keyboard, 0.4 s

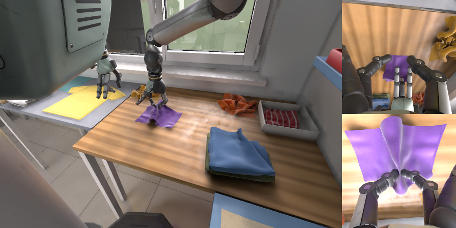R -85 414 659, -2 100 4, -94 -4 34, 0, tips 0 -8 143, 23 102 130, 0 10 145, -23 104 128. L -288 322 701, 13 99 3, 34 -8 94, 28, tips 0 24 145, 23 -98 133, 0 -22 147, -23 -103 129. Base. Camera 482, -3 58 82, 100 5 0

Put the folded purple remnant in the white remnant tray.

R> d11 r63 w3 i3 x1
